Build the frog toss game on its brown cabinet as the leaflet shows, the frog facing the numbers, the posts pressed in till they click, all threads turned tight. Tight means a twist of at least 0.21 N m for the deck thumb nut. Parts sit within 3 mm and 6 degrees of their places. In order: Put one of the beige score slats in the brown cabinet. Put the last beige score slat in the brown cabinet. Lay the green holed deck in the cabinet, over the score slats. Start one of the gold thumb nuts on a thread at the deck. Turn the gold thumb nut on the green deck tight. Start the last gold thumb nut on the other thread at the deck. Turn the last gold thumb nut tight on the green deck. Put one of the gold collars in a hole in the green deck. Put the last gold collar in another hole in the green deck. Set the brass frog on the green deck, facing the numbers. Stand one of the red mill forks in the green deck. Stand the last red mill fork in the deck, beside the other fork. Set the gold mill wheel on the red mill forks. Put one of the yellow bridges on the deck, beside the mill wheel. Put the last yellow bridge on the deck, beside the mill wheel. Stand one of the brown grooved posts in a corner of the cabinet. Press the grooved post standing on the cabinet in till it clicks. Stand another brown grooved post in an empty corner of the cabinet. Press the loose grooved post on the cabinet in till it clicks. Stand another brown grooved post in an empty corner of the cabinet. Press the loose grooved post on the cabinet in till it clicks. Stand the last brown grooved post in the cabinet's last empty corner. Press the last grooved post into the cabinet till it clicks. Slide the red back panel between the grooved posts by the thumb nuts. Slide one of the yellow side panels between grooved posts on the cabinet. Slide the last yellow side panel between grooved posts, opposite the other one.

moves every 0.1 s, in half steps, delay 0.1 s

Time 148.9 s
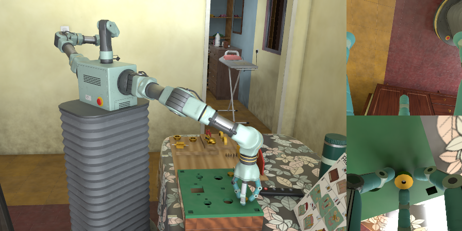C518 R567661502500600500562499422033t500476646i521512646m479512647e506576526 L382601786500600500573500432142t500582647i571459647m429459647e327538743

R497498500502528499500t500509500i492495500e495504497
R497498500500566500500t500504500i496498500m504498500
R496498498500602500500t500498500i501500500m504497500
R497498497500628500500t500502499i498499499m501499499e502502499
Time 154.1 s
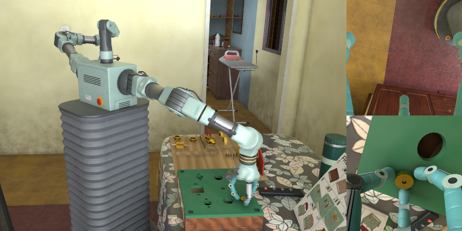C518 R567662502501600500487500599034t500475646i522513647m478512647e506576526 L382601786500600500573500432142t500582647i571459647m429459647e327538743

R497496500500358500500
R499496498500358500500
R499496498499358498500
R498498501499358498500e497502497
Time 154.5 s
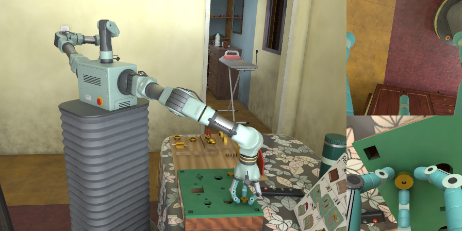C518 R567662502500600500419500559034t500475646i522513647m478512647e506576526 L382601786500600500573500432142t500582647i571459647m429459647e327538743

R497498500500358500500
R497498500500358500500
R499496498500358500500
R499496498500356500500e499502498
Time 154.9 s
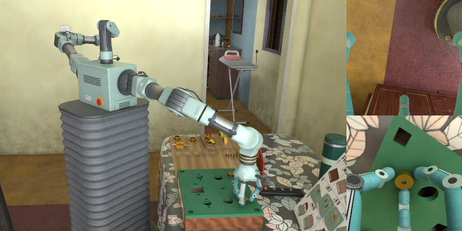C518 R567662502500600500402500483034t500475646i522513647m478512647e506577526 L382601786500600500573500432142t500582647i571459647m429459647e327539743

R498496501500356500500
R497498500500358500500
R497498500499358498500
R497498500499358498500e499502496
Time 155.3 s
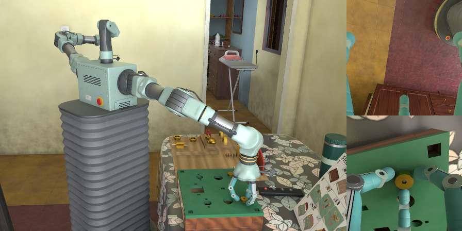C518 R567662502500600500445500416034t500475646i522513647m478512647e506577526 L382601786500600500573500432142t500582647i571459647m429459647e327538743

R497496500500358500500
R497496500500358500500
R499498498500366500500
R499498498500402500500
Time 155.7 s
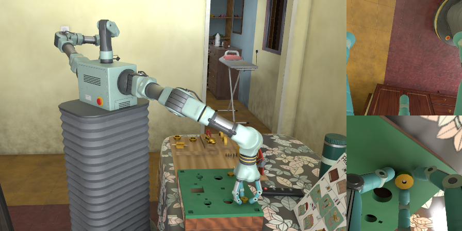C518 R567662502500600500523500403034t500475646i522513647m478512647e506577526 L382601786500600500573500432142t500582647i571459647m429459647e327538743

hold
hold
R498498501500496500500
hold
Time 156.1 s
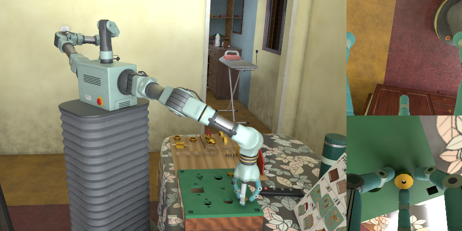C518 R567662502500600500561500421034t500475646i522513647m478512647e506576527 L382601786500600500573500432142t500582647i571459647m429459647e327538743

hold
R497496500
R497496500500502500500t500504500i496498500m504498500
R497496500500512500500t500510500i495497500m509495500e496504495
R497498500500528500500t500505500m504498500
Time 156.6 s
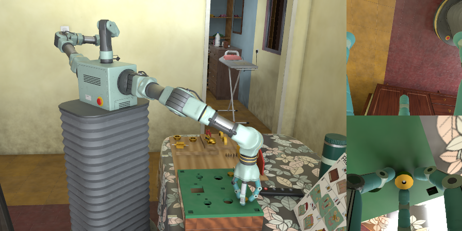C518 R567662502500600500561500421031t500477647i520512647m479512647e506576527 L382601786500600500573500432142t500582647i571459647m429459647e327538743

R497498500500566500500t500505500i495497500m505497500
R499498498500602500500t500502499i499499499m502499499
R499498498500628500500t500509496i489494494m511493494e499500498
R499498498499638498500t500515492i481490489m518489489
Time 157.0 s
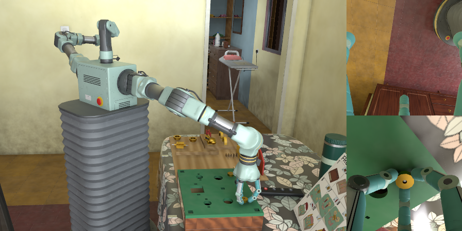C518 R567662502500600500526500404024t500481647i518510647m483510647e506577526 L382601786500600500573500432142t500582647i571459647m429459647e327538743

R499498498499642498500t500518491i479489488m520488488
R499496498500642500500t500520490i477488486m523487486
R499496498502642499500t500521488i474486483m526485483e500502497
R499496498500642500500t500521489
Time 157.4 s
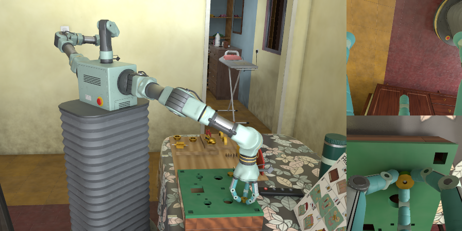C518 R567662503500600500449500414020t500483646i517509646m484509646e506576526 L382601786500600500573500432142t500582647i571459647m429459647e327538743

R497496497500644500500
R497496497500644500500m526486483
R497496497500644500500e499502498
R497496497500642500500
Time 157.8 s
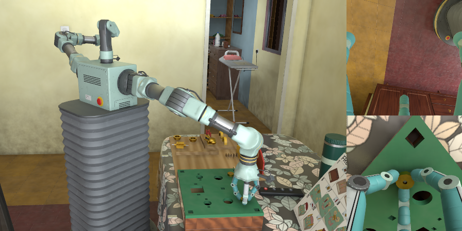C518 R567662503500600500402500478020t500483646i516510646m484508646e506576527 L382601786500600500573500432142t500582647i571459647m429459647e327538743

R496496498500642500500
R496496498500642500500
R496496498500644500500e499500498
R496496498500644500500
